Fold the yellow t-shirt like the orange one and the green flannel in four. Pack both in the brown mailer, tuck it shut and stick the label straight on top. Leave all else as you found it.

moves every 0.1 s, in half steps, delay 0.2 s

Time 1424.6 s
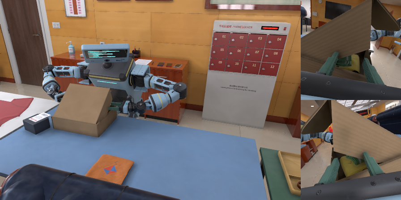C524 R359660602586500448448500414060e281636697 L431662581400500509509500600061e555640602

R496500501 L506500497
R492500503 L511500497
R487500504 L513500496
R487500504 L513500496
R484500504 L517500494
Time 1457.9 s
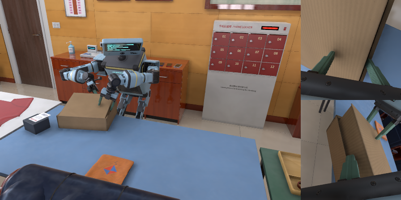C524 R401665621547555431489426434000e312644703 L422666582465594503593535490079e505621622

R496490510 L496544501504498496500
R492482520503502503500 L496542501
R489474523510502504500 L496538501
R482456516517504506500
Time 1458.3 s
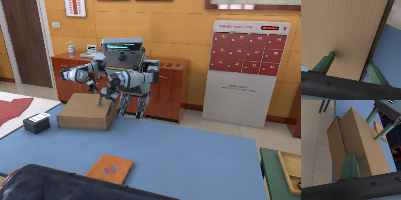C524 R401663622547554431489426434000e312643704 L422667582466594503594534490079e504620622

R470442504523506508500e500436494
R457444486527506510500
R443452466527506510500 L496534501
R433476448527506510500 L496526501
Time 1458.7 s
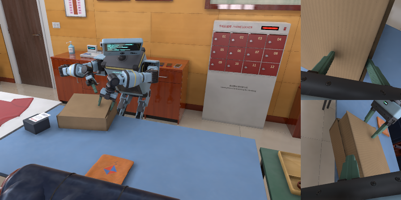C524 R397654626542564436490433426000e311634704 L422667582468595503594532490079e504620622

R433502437526506508500 L497514503503500503491
R450526434518504507500 L500488511500498503500
R471538441510502504500 L504460524497498500472
R487532468504502501500 L506440548491500497500
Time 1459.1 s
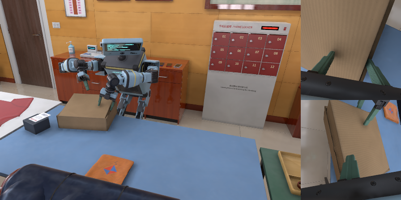C524 R383648617535579449491449415000e314627699 L422667582469595503594531490079e503620622

R496518493 L508442572487500496474e537448514
R500514503e499500501 L506464590484498493500
R501514504e497500503 L505486598483498492476
R500514503e499504501 L503504602484498490500
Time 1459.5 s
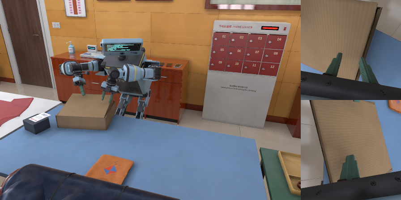C524 R379654609533582453490453412000e316629695 L423656592471596497595529488036e510612624

R500516503e499506501 L502522600484498490484
R499512501 L501538588484500490500
R499514501 L500558574487500490500
R500510500 L499578550493500496500
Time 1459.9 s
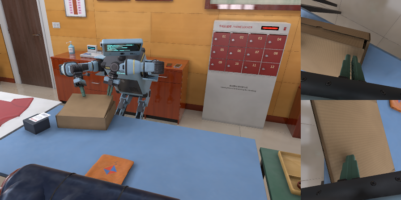C524 R379657609533582452490453412000e316630696 L424657616478596482597520487000e513603627

L499590524499500499500
R503504500 L499586507
R500504500 L500574500e489534489
L500542500e494518494
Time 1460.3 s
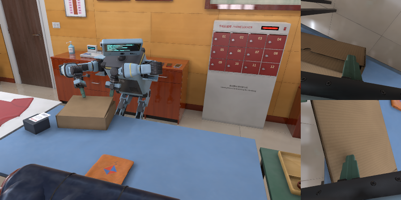C524 R379659610533582452490453412000e315631696 L424672625481595477598516486000e510607626

R500500500 L500514500e499504499
hold
hold
hold
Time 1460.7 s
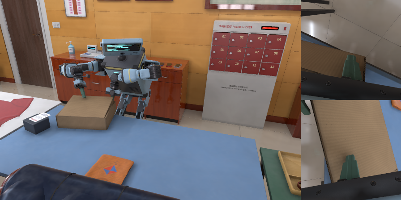C524 R379660610533582452490453412000e315631696 L424682625481596477598516486000e509612624

hold
R500504500
R500508500
R500510503
R500512503
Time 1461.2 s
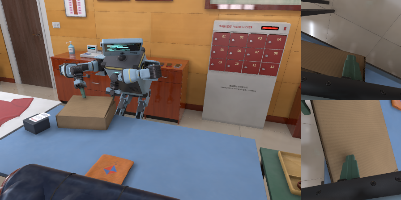C524 R379660610533582452490453412000e315631696 L424682625481596477598516486000e509612624

R499516501
R500514500
R500512500
R500512500
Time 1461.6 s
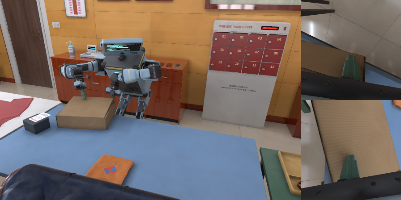C524 R379663610533582452490453412000e315632697 L424682625481596477598516486000e509612624

R500514500
R500512500
R500512500
R500512500
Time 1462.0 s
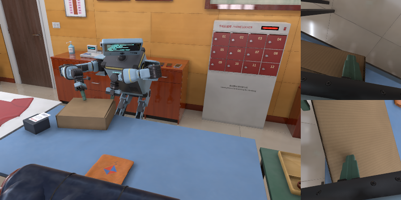C524 R379665610533582452490453412000e315633697 L424682625481596477598516486000e509612624

R499512499
R499510499
R499510499
R500510500
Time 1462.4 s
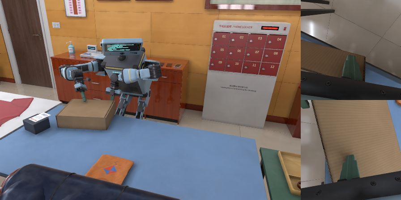C524 R379667610533582453490453412000e315634697 L424682625481596477598516486000e509612624

hold
R500504500
hold
hold
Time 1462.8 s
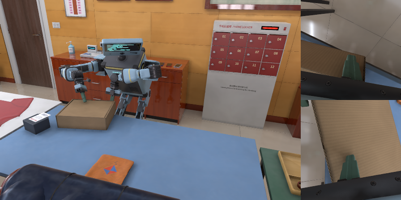C524 R379669610533582452490453412000e315635697 L424682625481596477598516486000e509612624

L499484499499498501500
L499472496497496503500
L500480492
L501494487
R501502499 L501500487
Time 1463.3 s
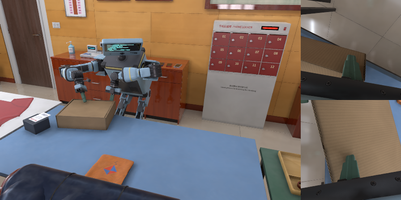C524 R379669610533582452490453412000e315635697 L424678625480595476598517487000e509610625

R503500497501502501500 L501500490500502500500
R504500493501504501500 L506500486500504500500
R507500490500504500500 L510502482500504500500
R510500487500506500500 L514502477500506500500
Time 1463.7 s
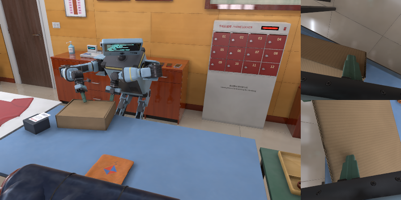C524 R379669610532582453490453412000e315635697 L424678622480595476598517486000e510610625

R514500486500508500500 L515500473500508500500
R515498484500510500500 L517498469500508500500
R514498483500510500500 L517500466500510500500
R514500480500510500500 L517500463500510500500
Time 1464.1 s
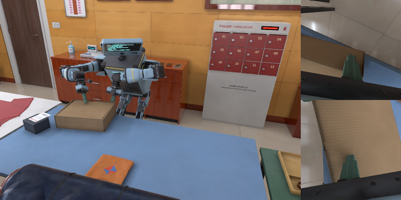C524 R382669607529582451484453413000e318635693 L428678616479595478597517481000e516612625

R515500479500510500500 L518500462500510500500
R515500479500510500500 L518500462500510500500
R514500480497510500500 L517500463499510501500e518502504
R514500483499510499500 L515500467497510500500
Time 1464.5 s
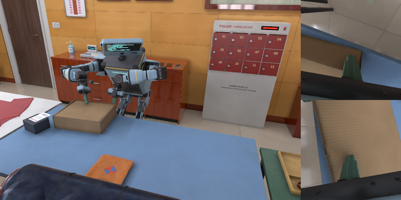C524 R386669602525582449477453414000e322634688 L432678608477595480595517473000e521615625

R513500484500508500500e517490483 L514498469499508499500
R510500484500506500500 L511500474500506500500
R508500486500506500500 L510500479500506500500
R506502491 L506500486
